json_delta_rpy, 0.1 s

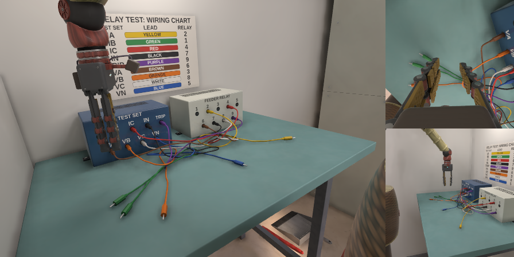R 651 207 132, 1 -2 -100, 86 -52 2, 42. Base. Camera 138 338 309, 76 -56 -32, -61 -79 -7

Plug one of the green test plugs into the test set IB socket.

{"arm": {"position": {"x": -12.6, "y": 4.2, "z": -7.0}, "rotation": {"roll": 0.4, "pitch": 0.0, "yaw": 8.0}}}
